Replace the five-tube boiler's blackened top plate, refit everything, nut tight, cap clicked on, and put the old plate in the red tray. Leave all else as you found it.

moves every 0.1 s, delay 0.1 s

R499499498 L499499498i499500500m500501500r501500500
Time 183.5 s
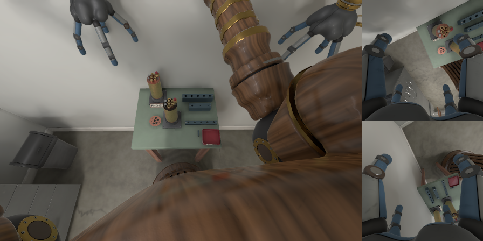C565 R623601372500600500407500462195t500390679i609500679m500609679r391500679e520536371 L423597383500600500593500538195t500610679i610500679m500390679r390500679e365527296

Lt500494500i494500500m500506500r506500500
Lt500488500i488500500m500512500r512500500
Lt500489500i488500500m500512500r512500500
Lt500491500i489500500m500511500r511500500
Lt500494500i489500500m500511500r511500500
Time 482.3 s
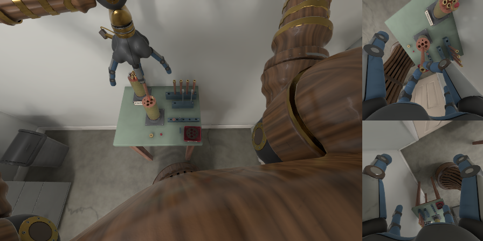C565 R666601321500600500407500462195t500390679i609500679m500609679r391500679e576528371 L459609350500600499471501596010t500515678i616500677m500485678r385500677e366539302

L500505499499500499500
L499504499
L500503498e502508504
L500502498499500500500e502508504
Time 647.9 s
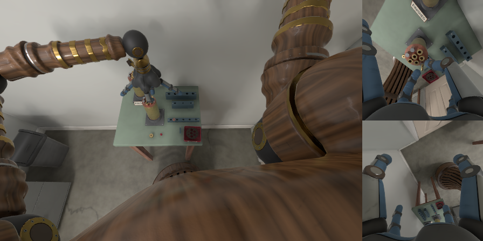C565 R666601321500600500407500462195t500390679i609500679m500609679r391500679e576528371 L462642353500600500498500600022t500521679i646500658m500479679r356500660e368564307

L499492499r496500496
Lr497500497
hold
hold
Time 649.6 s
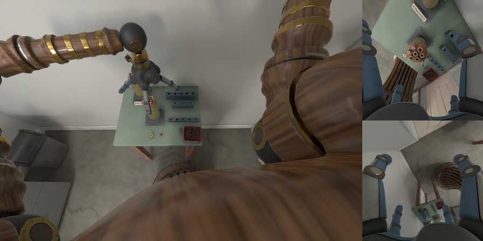C565 R666601321500600500407500462195t500390679i609500679m500609679r391500679e576528371 L462638353500600500501500600194t500606679i646500658m500393679r354500657e368562307

L507482497500512500500t500489500m500511500
L513488495500514500500t500494500m500511500
L518497493500515500500t500495500m500511500
L524508493500516500500t500495500m500511500
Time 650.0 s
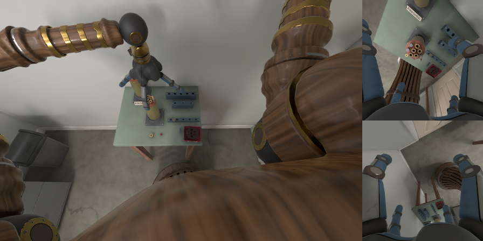C565 R666601321500600500407500462195t500390679i609500679m500609679r391500679e576528371 L468634351500600500521500598166t500593679i646500658m500408679r354500657e372559310

L527516492500516500500t500494500m500511500e520514515
L528522492500516499500t500493500m500511500
L526525492501515499500t500493500m500511500
L523528492501515500500t500492500m500511500
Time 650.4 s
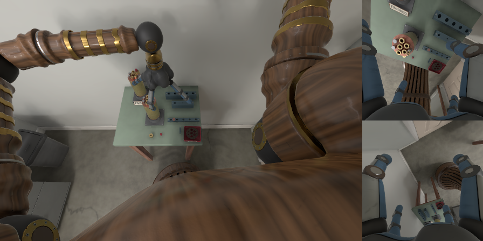C565 R666601321500600500407500462195t500390679i609500679m500609679r391500679e576528370 L478641349500600500542500591148t500587679i646500658m500419679r354500657e380564316

L519531493500516500500t500492500m500511500
L514534495500516499500t500492500m500512500
L509536496501516499500t500492500m500512500
L505537497501516499500t500492500m500512500
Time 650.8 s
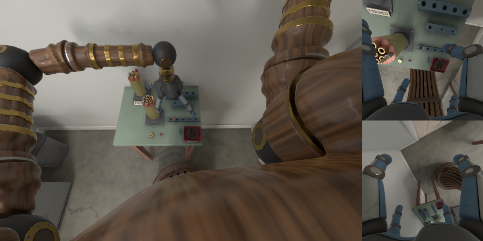C565 R666601321500600500407500462195t500390679i609500679m500609679r391500679e575528371 L486655347500600500562501578125t500577679i646500658m500433679r354500657e387572320

L503539498500516500500t500492500m500512500
L501541498500515500500t500489500m500513500
L499541498501515499500t500488500m500513500
L499540499501516499500t500488500m500513495
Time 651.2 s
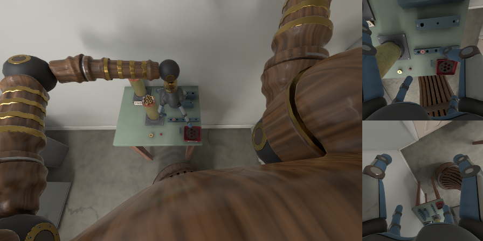C565 R666601321500600500407500462195t500390679i609500679m500609679r391500679e575528371 L487676347500600499581501558095t500563679i646500658m500449679r354500657e390580320

L499539498501515499500t500487500m500513489
L500535498501513500500t500487499m500511487
L499530499501512500500t500487496m500511489
L499522499500508500500t500487490m500511493
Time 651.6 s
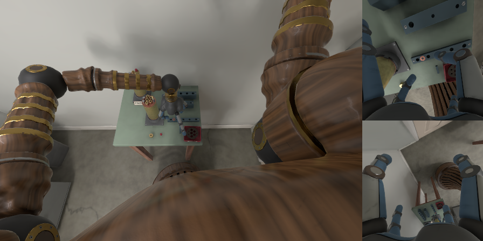C565 R666601321500600500407500462195t500390679i609500679m500609679r391500679e576528371 L487692347500600500592500540063t500547678i646500658m500465666r354500657e392587320

L500513498500503499500t500490489m500511496
L500505499501501499500t500488488m500507499
Lt500489493
Lt500491496
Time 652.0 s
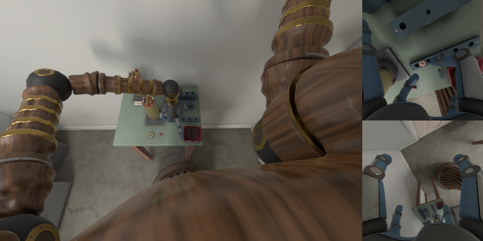C565 R666601321500600500407500462195t500390679i609500679m500609679r391500679e575528371 L487695347500600500593500536038t500532664i646500658m500474663r354500657e393589319

Lt500494499m500501500
Lt500496499
Lt500506502i499500500m500504498r501500501
Lt500507501i500500499m500500499r501500500
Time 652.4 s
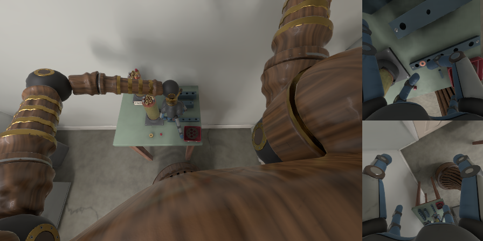C565 R666601321500600500407500462195t500390679i609500679m500609679r391500679e575528371 L487695347500600500593500536032t500527663i645500658m500476663r354500658e393589319

Lt500500499i501500499
L499500498t500495498i501500499m500501500
L498504498t500496499m500499501r497500497
L497509498t500499499m500501500
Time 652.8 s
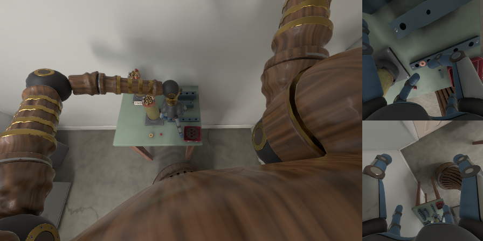C565 R666601321500600500407500462195t500390679i609500679m500609679r391500679e575528371 L487696347500600500593500536032t500528663i646500657m500476662r359500662e393589319

L497515498t500496498i497500503m500505497r497500497
L498518498t500499500i501500500m500501500r495500495
L499514498t500497499i497500503m500504498r497500497
L499508499t500500501i501500499m500496502r497500497e503509498
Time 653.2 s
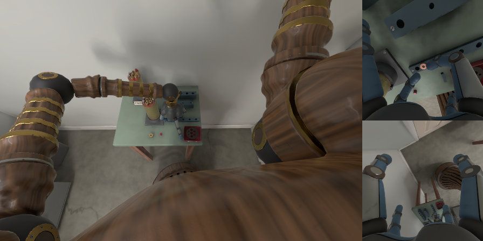C565 R666601321500600500407500462195t500390679i609500679m500609679r391500679e575528371 L486702346500600500593500536027t500525662i645500658m500479661r360500663e393593318

L500504499
Lt500500501r497500497
hold
Lr495500496
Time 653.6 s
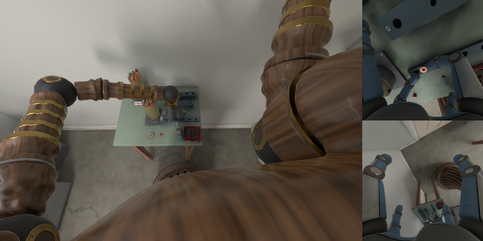C565 R666601321500600500407500462195t500390679i609500679m500609679r391500679e576528371 L486704346500600500593500536030t500525663i646500658m500475663r363500665e394595318

hold
hold
Lt500495500m500505500r494500494
hold
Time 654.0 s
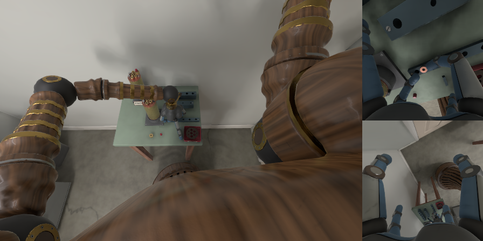C565 R666601321500600500407500462195t500390679i609500679m500609679r391500679e575528371 L486704346500600500593500536028t500524663i646500658m500476663r358500661e393595318

Lt500495500m500505500r496500496
Lt500495500m500505500
Lt500495500m500505500
Lt500495500m500505500
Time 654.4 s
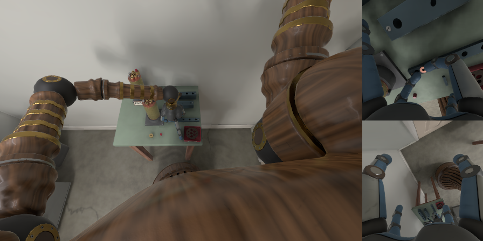C565 R666601321500600500407500462195t500390679i609500679m500609679r391500679e575528371 L486704346500600500593500536015t500517663i646500658m500482663r359500662e393595318

Lt500495500m500505500
Lt500495500m500505500
Lt500498498i499500501m500503497r496500496
Lt500497496i495500505m500507494r499500499
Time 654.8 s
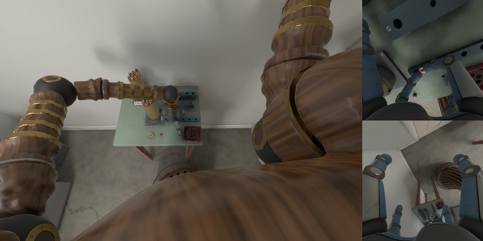C565 R666601321500600500407500462195t500390679i609500679m500609679r391500679e575528371 L486704347500600500593500536011t500515664i645500658m500484664r359500662e393595318

Li492500506m500506494r501500501
Li492500506m500507495r503500502
Lt500495496i492500506r504500503
Li492500506m500508494r505500504
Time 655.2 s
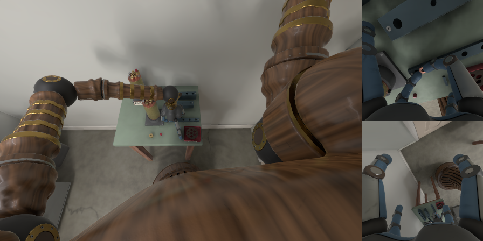C565 R666601321500600500407500462195t500390679i609500679m500609679r391500679e575528371 L486704346500600500593500536012t500515663i637500665m500484663r365500667e393595318

Li492500505r503500502
Li492500505r502500501
Li492500505r503500502
L499496498i492500505r505500503
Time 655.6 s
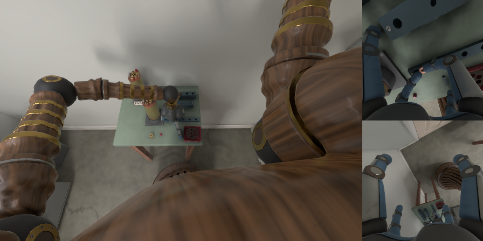C565 R666601321500600500407500462195t500390679i609500679m500609679r391500679e575528371 L486704346500600500593500536011t500515663i626500672m500484663r369500670e393595318

L499491498i491500505r506500503
L499484499500498500500
L500476499500494500500i495500502r504500502
L500466499500490500500i496500502r506500503
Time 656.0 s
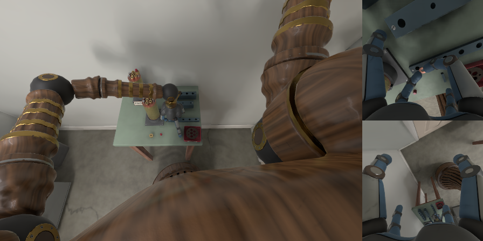C565 R666601321500600500407500462195t500390679i609500679m500609679r391500679e576528371 L486698346500600500592500540011t500515663i619500676m500484663r376500673e392592318

L499456499500486500500
L499449499500483500500
L500446499499482500500r504500502
L500445499499482500500
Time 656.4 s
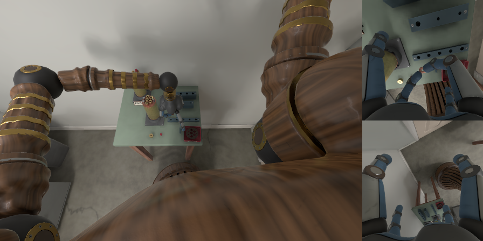C565 R666601321500600500407500462195t500390679i609500679m500609679r391500679e576528371 L486677346501600500579499561011t500515663i616500677m500484663r381500676e388582319

L500445499499482501500
L499446499500481501500e498479502
L498447499500481500500e498479501
L492451500499482500500
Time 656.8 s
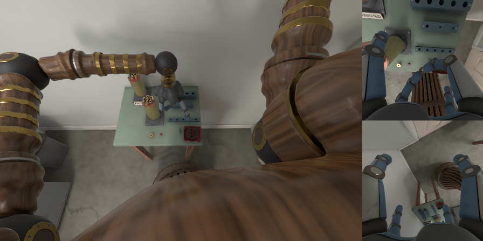C565 R666601321500600500407500462195t500390679i609500679m500609679r391500679e576528371 L486654346500600501559499581011t500515663i616500677m500484663r383500677e385572319

L484458502499482500500
L473467505499481500500
L462477508500481500500
L456485509500483500500
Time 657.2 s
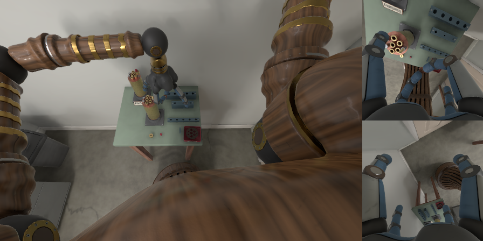C565 R666601321500600500407500462195t500390679i609500679m500609679r391500679e575528371 L475639349500600501534499594011t500515663i616500677m500484663r383500677e376564314

L458490509499485500500
L469497507499488501500
L485506503500492501500
L497509499500496501500
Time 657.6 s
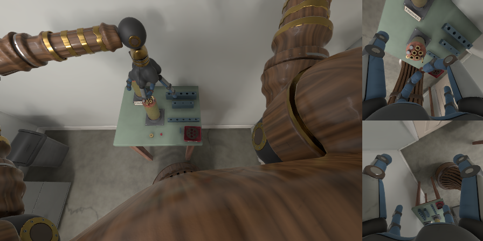C565 R667601321500600500407500462195t500390679i609500679m500609679r391500679e576528371 L462638352500600500515500599011t500515663i616500677m500484663r383500677e368562307

hold
hold
hold
hold
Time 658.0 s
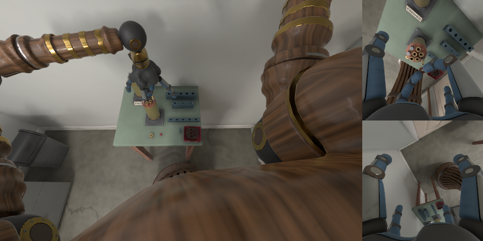C565 R666601321500600500407500462195t500390679i609500679m500609679r391500679e576528371 L462639352500600500515500599011t500515663i616500677m500484663r383500677e368563307

hold
hold
hold
hold
L499504500
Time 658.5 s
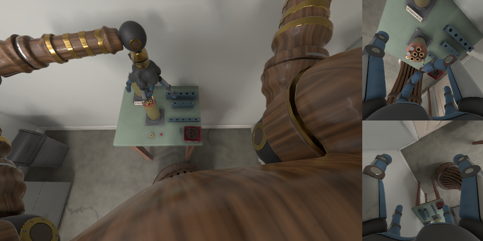C565 R666601321500600500407500462195t500390679i609500679m500609679r391500679e576528371 L462639352500600500515500599011t500515663i616500677m500484663r383500677e368563307

L499508500
L499512500
L499514500
L499512499
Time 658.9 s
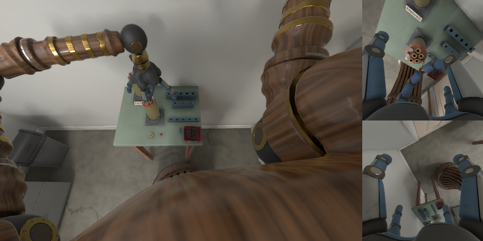C565 R666601321500600500407500462195t500390679i609500679m500609679r391500679e576528371 L462644353500600500515500599011t500515663i616500677m500484663r383500677e368566308

L499507499
L499503498
Lt500494495m500507496r501500500
hold
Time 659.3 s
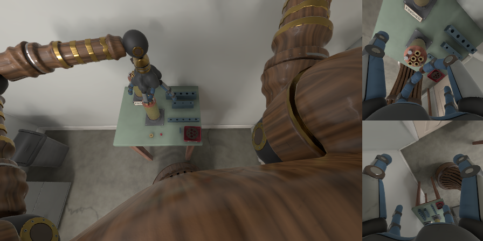C565 R666601321500600500407500462195t500390679i609500679m500609679r391500679e576528371 L462646353500600500515500599012t500516663i616500677m500484662r383500677e368567308

hold
L500503499
L500507499
L500509499
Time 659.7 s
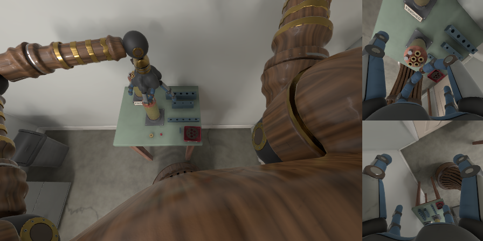C565 R666601321500600500407500462195t500390679i609500679m500609679r391500679e576528371 L462648353500600500515500599011t500515662i616500677m500484663r384500677e368568308

L499510499e501511500
L499509498
L499506498
hold
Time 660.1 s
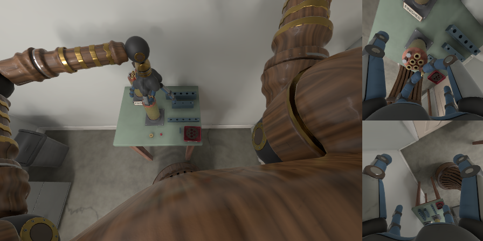C565 R666601321500600500407500462195t500390679i609500679m500609679r391500679e576528371 L462652353500600500515500599011t500515662i616500677m500484664r384500677e369571307

L500500499
Lt500495497m500509494
hold
Lt500496498m500507496
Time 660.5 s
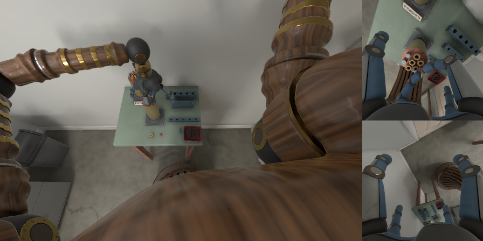C565 R666601321500600500407500462195t500390679i609500679m500609679r391500679e576528371 L462652353500600500515500599011t500515663i616500677m500484664r384500677e369571308

Lt500499499m500502499
Lt500501500m500499500
Lt500502500
Lt500503500m500497500
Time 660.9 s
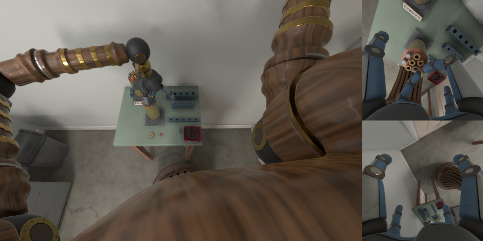C565 R666601321500600500407500462195t500390679i609500679m500609679r391500679e576528371 L462652353500600500515500599013t500516663i616500677m500483664r384500677e369571308

Lt500503500m500497500
Lt500506500i509500496m500494500r491500496
Lt500508500i517500491m500493499r481500490
Li517500490r477500486
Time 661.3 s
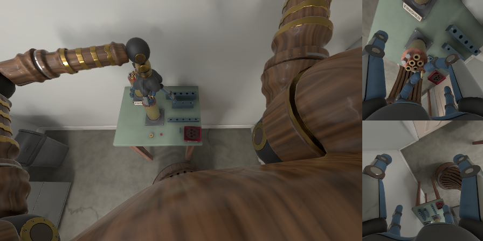C565 R666601321500600500407500462195t500390679i609500679m500609679r391500679e576528371 L462652353500600500515500599024t500522662i624500674m500478663r376500673e369571308

Li514500491r481500487
Li512500491r490500492
Li511500491r493500494
Li506500495r496500496
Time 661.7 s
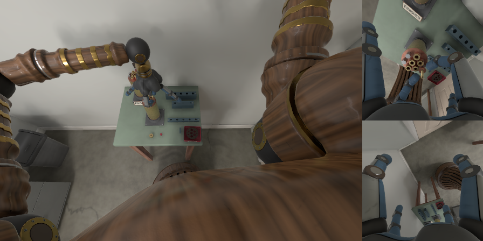C565 R666601321500600500407500462195t500390679i609500679m500609679r391500679e576528371 L462652353500600500515500599031t500525662i640500663m500474663r357500660e369571308

Li505500496r496500497
Li505500496
Li504500496
hold
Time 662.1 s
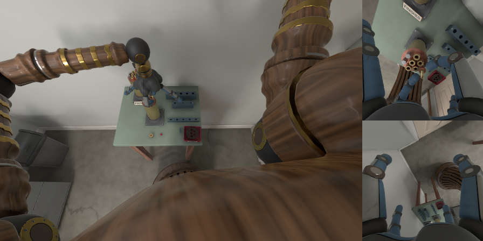C565 R666601321500600500407500462195t500390679i609500679m500609679r391500679e576528371 L462652353500600500515500599031t500525662i645500659m500474663r354500658e369571308

L499499498
L499494498i501500499
L499488498
L500480499
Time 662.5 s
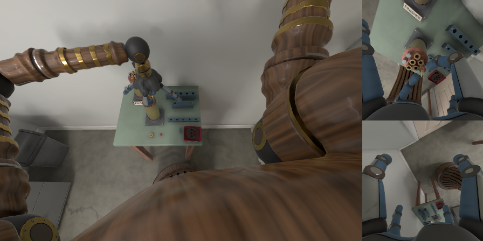C565 R666601321500600500407500462195t500390679i609500679m500609679r391500679e576528371 L462649353500600500515500599031t500525662i646500657m500474663r354500658e368570307

L500475499
L499478498
L499485498
L499492499
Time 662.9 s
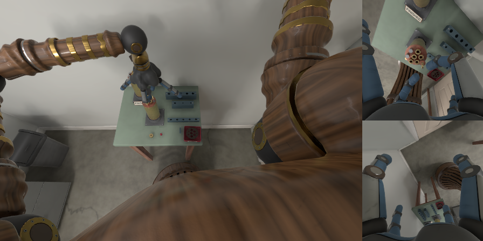C565 R666601321500600500407500462195t500390679i609500679m500609679r391500679e576528371 L462641353500600500515500599031t500525662i646500657m500474663r354500658e368565307

L499497499
hold
hold
Lt500504503i498500502m500496503r502500501
Lt500522514i490500508m500479513r510500508
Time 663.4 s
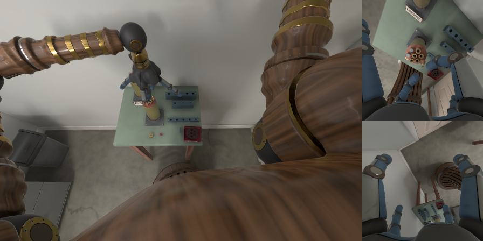C565 R666601321500600500407500462195t500390679i609500679m500609679r391500679e576528371 L462640353500600500515500599035t500527664i645500658m500473664r356500659e368564307

Lt500546519i477500516m500455519r522500515
Lt500568514i469500518m500434514r530500518
Lt500558504i473500514m500439504r527500514
Lt500540497m500457497
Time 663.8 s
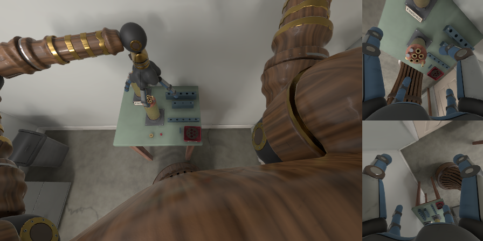C565 R666601321500600500407500462195t500390679i609500679m500609679r391500679e576528371 L462640353500600500515500599160t500592683i617500676m500412683r383500676e368564307

Lm500478496
Lt500507498
hold
L500496498500499500500t500490499i494500500m500506499r506500500
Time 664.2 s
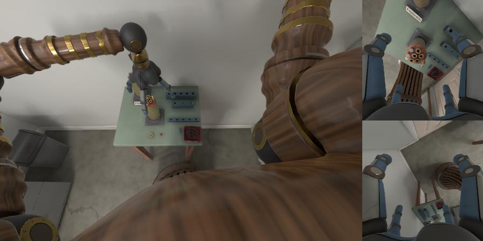C565 R666601321500600500407500462195t500390679i609500679m500609679r391500679e576528371 L462640353500600500515500599195t500609679i610500679m500391679r390500679e368564307

L499492497500496500500t500487500i488500500m500512500r512500500
L497490491501492500500t500488500i488500500m500512500r512500500
L494491479501487500500t500493500i488500500m500512500r512500500
L491496468500484500500t500495500i488500500m500511500r512500500
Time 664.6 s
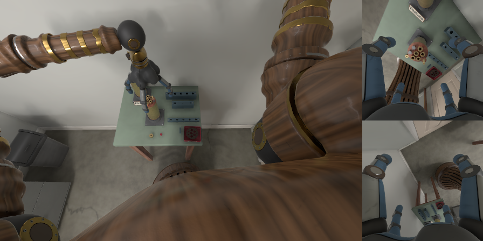C565 R666601321500600500407500462195t500390679i609500679m500609679r391500679e576528370 L461637349500600501503499600171t500595679i597500679m500404679r403500679e366562305

L489501462499483499500t500496500i488500500m500511500r512500500
L488505460499482499500t500495500i488500500m500512500r512500500
L489508461499482500500t500494500i488500500m500512500r512500500
L490511465499483500500t500492500i488500500m500512500r512500500e488512486
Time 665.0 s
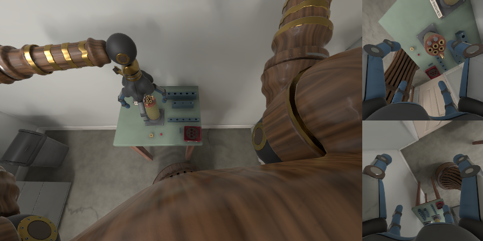C565 R666601321500600500407500462195t500390679i609500679m500609679r391500679e576528371 L456639333500600500476500597151t500589679i582500679m500418679r418500679e358563298

L492514470499483500500t500492500i488500500m500512500r512500500
L493519474499483500500t500491500i488500500m500512500r512500500
L494523479500483501500t500491500i488500500m500512500r512500500
L495528484500483501500t500490500i488500500m500512500r512500500
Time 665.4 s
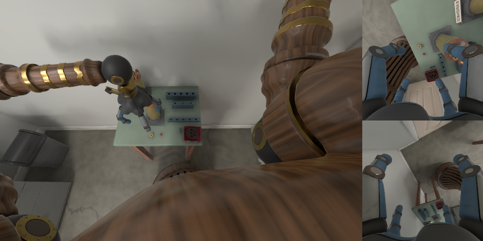C565 R666601322500600500407500462195t500390679i609500679m500609679r391500679e576528371 L453648322500600500451500587126t500578679i568500679m500432679r432500679e354570293

L497532489500483500500t500491500i488500500m500512500r512500500
L498536493500483500500t500490500i488500500m500512500r512500500
L498539496500482500500t500488500i488500500m500512500r512500500
L499541498500482500500t500488500i488500500m500512500r512500500
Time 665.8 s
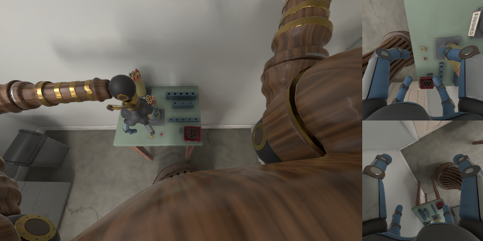C565 R666601322500600500407500462195t500390679i609500679m500609679r391500679e576528371 L453666319500600500427500568095t500563679i552500679m500448679r448500679e353582290

L500541499500483500500t500488500i488500500m500512500r512500500
L500541499500483500500t500487500i488500500m500513500r512500500
L499541499501482500500t500487500i488500500m500513500r512500500
L499539498501483500500t500487500i487500500m500513500r513500500
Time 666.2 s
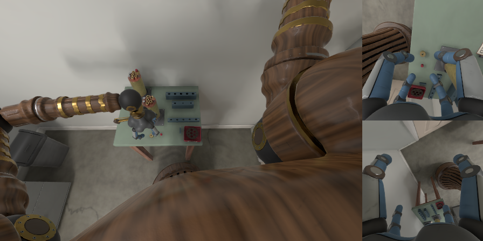C565 R666601322500600500407500462195t500390679i609500679m500609679r391500679e576528371 L453682319500600499413500549069t500549679i540500679m500461679r460500679e355596287

L499536498501484500500t500487500i488500500m500511500r512500500
L499530499501488500500t500487500i494500500m500506500r506500500
L500520499501493500500t500487499i495500499m500504499r505500499
L500510498500497500500t500497499i494500498m500506498r506500498
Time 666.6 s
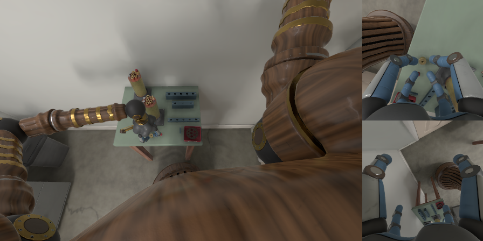C565 R666601322500600500407500462195t500390679i609500679m500609679r391500679e576528371 L453696319500600500405500532041t500531679i529500679m500471679r471500679e357606283

Lt500495497i489500495m500511495r511500495
L499500499t500497500i499500500m500501500r501500500
Lt500495499i497500499m500503499r503500499
Lt500493498i493500497m500507497r507500497
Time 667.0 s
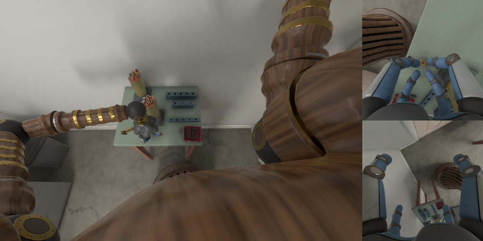C565 R666601322500600500407500462195t500390679i609500679m500609679r391500679e576528371 L453696319500600500405500532031t500528678i524500677m500477677r476500677e357606283

Lt500500501i504500502m500496502r496500502
hold
Lt500503502m500492503
hold
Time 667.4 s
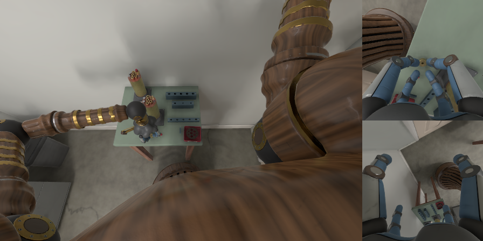C565 R666601322500600500407500462195t500390679i609500679m500609679r391500679e576528371 L453696319500600500405500532035t500528679i527500679m500473679r473500679e357606283

L500502499i501500500r499500500
L500505498
L500510498
L499513498
